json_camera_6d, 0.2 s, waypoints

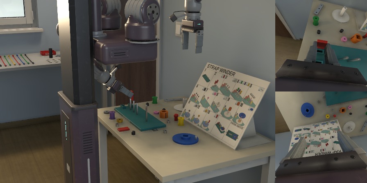R 231 -185 1593, 0 96 28, -42 -25 87, 94. L -44 12 1937, 72 50 48, 41 25 -88, 27. Base. Camera 629, 0 -96 -28
{"right": {"position": [0.231, -0.185, 1.593], "rotation": [-0.906, 0.120, -0.405, -0.423, -0.253, 0.870], "gripper": 0.094}, "left": {"position": [-0.044, 0.012, 1.937], "rotation": [0.559, -0.829, 0.022, 0.409, 0.252, -0.877], "gripper": 0.027}, "base": [0.000, 0.000, 0.000]}

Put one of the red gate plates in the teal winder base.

{"right": {"position": [0.231, -0.185, 1.593], "rotation": [-0.906, 0.120, -0.405, -0.422, -0.253, 0.870], "gripper": 0.094}, "left": {"position": [-0.044, 0.013, 1.937], "rotation": [0.559, -0.829, 0.023, 0.409, 0.252, -0.877], "gripper": 0.000}, "base": [0.000, 0.000, 0.000]}
